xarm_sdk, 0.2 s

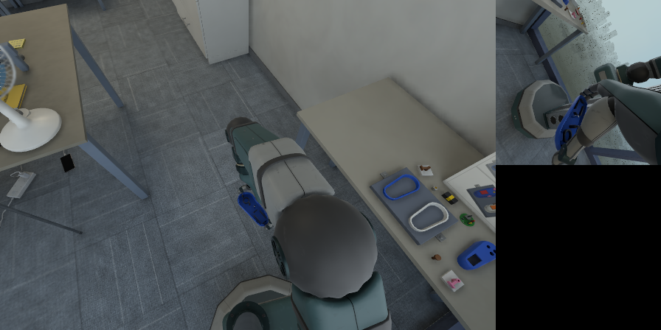R 20 437 56, -27 -16 -95, 45 -89 2, 96, tips 14 -20 119, 21 111 121, 4 112 123. Base. Head 77 60. Camera -46 239 675, 11 48 -87, 98 -22 0
arm.set_servo_cartesian([20.3, 437.3, 55.8, 178.5, 18.3, 26.4])
arm.set_gripper_position(850)
arm.move_thumb(14.2, -19.7, 119.2)
arm.move_index(21.0, 110.6, 121.1)
arm.move_middle(4.4, 111.7, 122.6)
base.move(0.0, 0.0, 0.0)
head.move(77.3, 60.2)

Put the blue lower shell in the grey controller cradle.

arm.set_servo_cartesian([21.8, 437.3, 56.1, 178.9, 18.4, 26.6])
arm.move_thumb(15.2, -13.7, 121.2)
arm.move_index(20.4, 106.0, 122.7)
arm.move_middle(4.7, 108.8, 123.0)
